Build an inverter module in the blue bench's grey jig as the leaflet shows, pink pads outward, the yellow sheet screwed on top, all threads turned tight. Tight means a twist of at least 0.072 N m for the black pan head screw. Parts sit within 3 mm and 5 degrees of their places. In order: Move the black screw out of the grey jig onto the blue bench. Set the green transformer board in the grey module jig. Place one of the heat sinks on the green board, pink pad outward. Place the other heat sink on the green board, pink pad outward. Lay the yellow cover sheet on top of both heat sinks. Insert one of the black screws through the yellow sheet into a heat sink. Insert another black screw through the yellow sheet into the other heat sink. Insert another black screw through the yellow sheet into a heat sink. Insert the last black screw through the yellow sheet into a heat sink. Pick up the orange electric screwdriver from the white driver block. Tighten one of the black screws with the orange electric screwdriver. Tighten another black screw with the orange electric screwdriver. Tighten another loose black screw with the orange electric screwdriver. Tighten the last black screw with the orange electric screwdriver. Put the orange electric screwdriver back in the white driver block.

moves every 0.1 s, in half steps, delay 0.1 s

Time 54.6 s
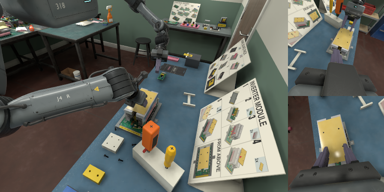C540 R500614375525583550589501453047e421559301 L522601424487550414401500516000e487537538

R482514425484530526500e509474477
R478538404475546537500e522456469
R476554394468558540500e539442467
R474560392463564539500e552442477
R475566402463560533500e552454489
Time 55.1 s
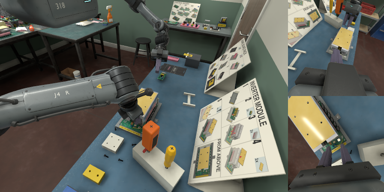C540 R494622351512596523561511421023e425549294 L522601424487550414401500515000e487537538

R480566419469550524500e544470500
R487558448478532513500e529490508
R493544477487516506500
R497524494494508503500
hold
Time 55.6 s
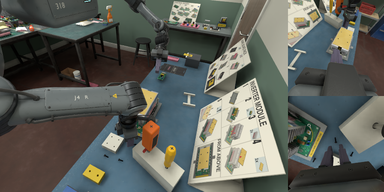C540 R490637335500600500530500405022e435543294 L522601424487550414401500516000e487537538

hold
R500500500
hold
hold
R502518498500504500500
R503534496500506500500
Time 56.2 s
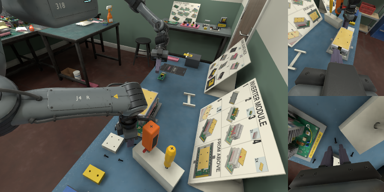C540 R490638335500600500529500404022e435544294 L522601424487550414401500516000e487537538

R500532500500504500500
R500520502
R502510500
hold
hold
